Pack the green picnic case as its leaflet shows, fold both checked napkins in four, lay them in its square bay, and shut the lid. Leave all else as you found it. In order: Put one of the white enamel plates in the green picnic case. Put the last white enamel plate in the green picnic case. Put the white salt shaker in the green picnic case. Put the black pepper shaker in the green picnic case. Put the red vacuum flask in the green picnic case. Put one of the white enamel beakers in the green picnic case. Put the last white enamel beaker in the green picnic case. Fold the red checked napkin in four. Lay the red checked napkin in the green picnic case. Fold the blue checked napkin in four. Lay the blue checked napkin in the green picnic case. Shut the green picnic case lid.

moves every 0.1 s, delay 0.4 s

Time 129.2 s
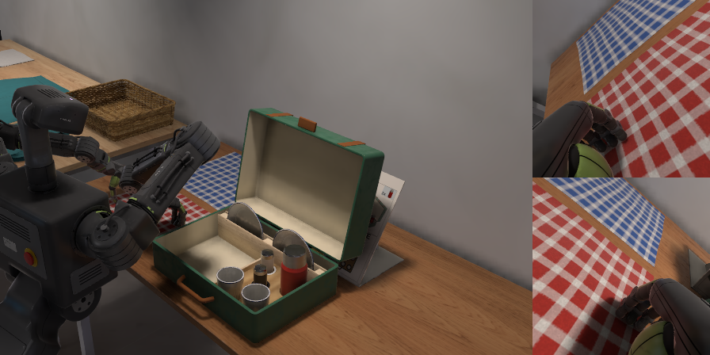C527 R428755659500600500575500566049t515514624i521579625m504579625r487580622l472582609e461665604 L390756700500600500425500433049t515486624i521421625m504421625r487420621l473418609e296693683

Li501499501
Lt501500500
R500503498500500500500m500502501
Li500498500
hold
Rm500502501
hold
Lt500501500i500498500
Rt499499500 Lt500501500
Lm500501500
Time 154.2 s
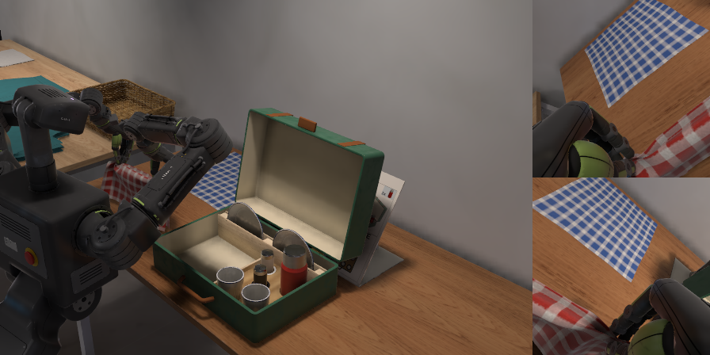C527 R429724661487598488573518566000t515535625i523548625m504552626r488548622l472549609e469658593 L392724701487598488427483434000t515461625i521447626m504451627r487453622l473451610e302682684

R524526520495500506500 L524526520495500506500
R524524520496500506500 L524524520495500505500
R522522519496500505500 L522522518496500504500
R521519518497500503500 L520519517497500504500
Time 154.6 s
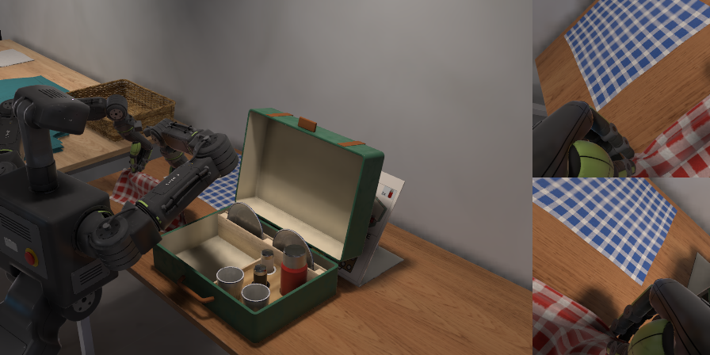C527 R439736669477595479571531564000t515535625i523548625m504552626r488548622l472549609e472669597 L401736710477595479429469437000t515461625i521447626m504451627r487453622l473451610e318682689

R519515516 L519514516
R517510513500501501500e492511509 L517510514
R512506509 L512506509
R508503506 L507503505
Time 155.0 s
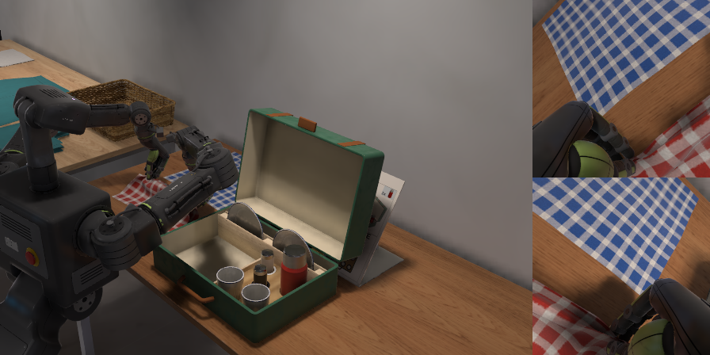C527 R449747678469591472567541561000t515535625i523548625m504552626r488548622l472549609e472681602 L411747718470591472432459439000t515461625i521447626m504451627r487453622l473451610e335686691

L504501502
R501500500501500499500
hold
hold
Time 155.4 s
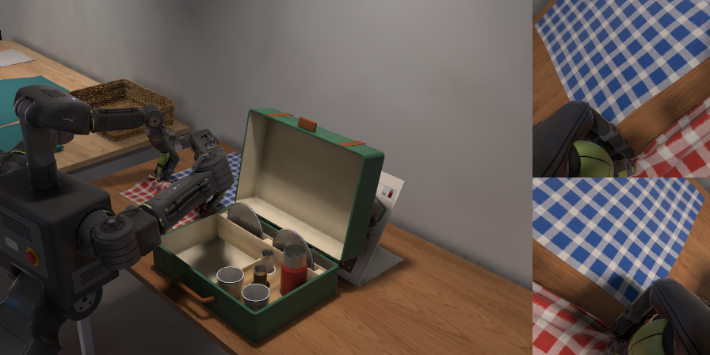C527 R455751684468590471567543560000t515535625i523548625m504552626r488548622l472549609e469686606 L418751724468591472432458440000t515461625i521447626m504451627r487453622l473451610e347690691

L500499499500500500500m500507496l499499500
Rt501510496i498499499m500502499r499507501l498507501 Lt501490495i500502498m500498498r499492501l497492501
Rt500493500i499515502m499516501r499521502l498519502 Lt500509499i500486500m500486500r499479502l497479502
Rt500481500i500530502m500521501r500529500l499526501 Lt499524499i500479500m500474501r500475501l500472500
Rt500478501i500526500m500522500r500520499l502524499 Lt499526501i500477500m500474500r500477499
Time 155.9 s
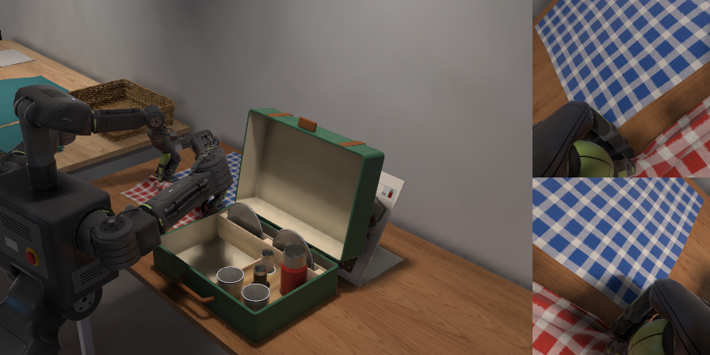C527 R456752684469591472568542561000t515535625i523548625m504552626r488548622l472549609e468687607 L418751725469591472432458439000t515461625i521447626m504451627r487453622l473451610e348691690

Ri499517498r501508498 Lr501488498
Rm500507499r501505499 Lr501493499l501494499
Rl501502499
hold
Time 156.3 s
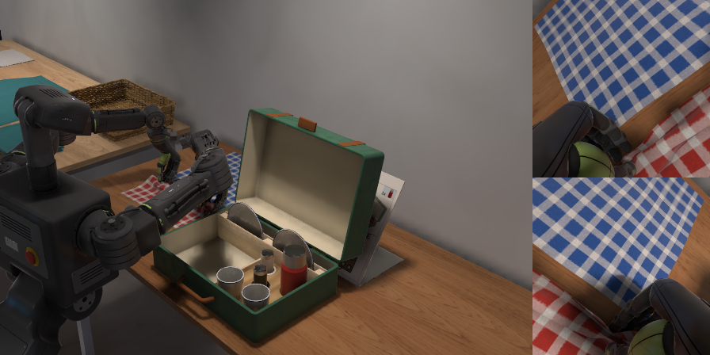C527 R456752684469591472568542561010t515533624i522556627m504561626r486562624l470562611e468687607 L418752725469591472432458440008t516464624i521440626m504442626r486439623l470437611e348691690

hold
hold
hold
hold
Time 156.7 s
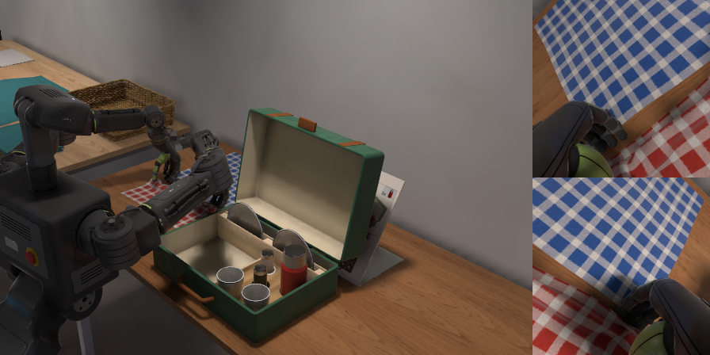C527 R456752684469591472568542560050t515514625i521579625m504579625r488578622l472581610e468687607 L418752725469591472432458440049t515486625i521421625m504421625r487421622l472419610e348691690

hold
R500497498 L500497498
R500491498 L500491499
R499483499500499500500 L499483499
R497475500501496500500 L497472497501500499500e496485499
R493471501502491499500 L493462496502500498500e489480499
R486475502505482497500 L484455494504500496500e472479499
R478483503507473496500 L476454491506500493500e458481499
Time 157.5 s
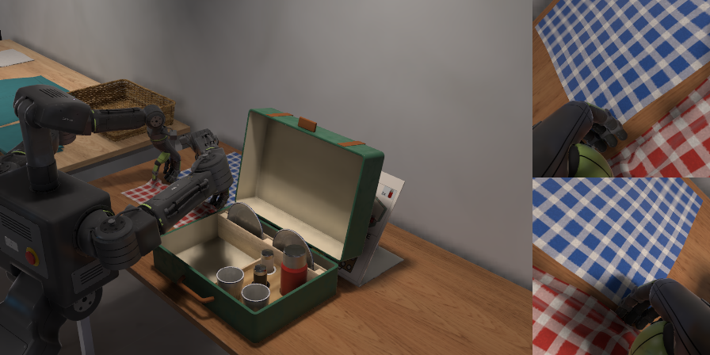C527 R456750684468591472568542560051t515514625i521579625m504580625r488579622l473582609e468686607 L418750725469591472432458440050t515486625i521421625m504421625r487420622l472418609e348690690

R474490504508467496500 L469453490508500491500e449483497
R472494505509464496500 L466453490509500491500e447486493
R472496505510464498500 L465454489509500491500
R472496504511464499500e505507498 L466455488508500490500
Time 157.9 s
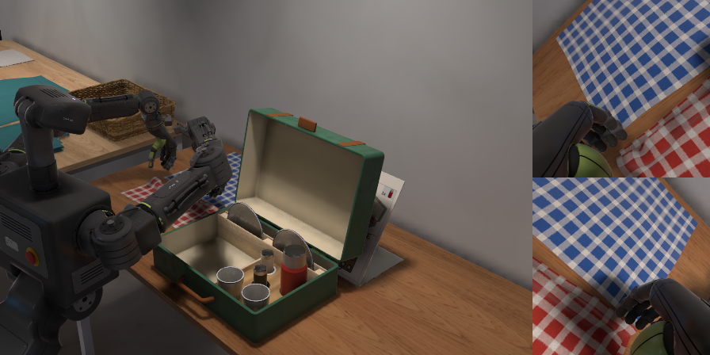C527 R453740685475592471559539571051t515514625i521579625m504580625r488579622l473582609e468681606 L415736724472593475431462438050t515486625i521421625m504421625r487420622l472418609e341683690

R473496504511463501500e505509498 L467456489508500491500
R473496503511463502500 L470459490508500492500
R474497503511463503500 L477469492506500494500
R476498504510465504500 L485480494503500496500
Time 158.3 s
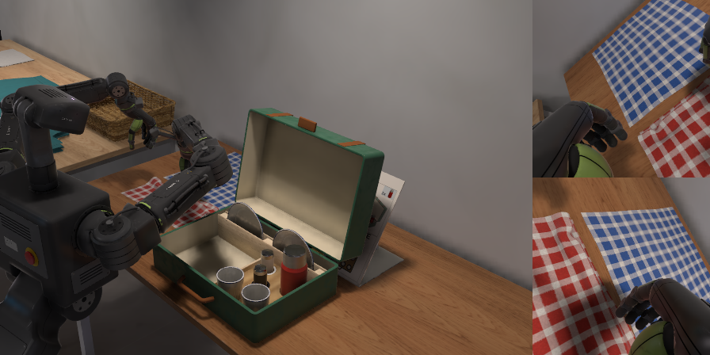C527 R441737688494597475517526595051t515514625i521579625m504580625r488579622l473582609e469681605 L401717720485598487427481435050t515486625i521421625m504421625r487420622l472418609e318676688

R481502504508471504500 L493490497501500498500
R485507502506478503500 L498496498
R491510500503487502500
R496509499501494501500
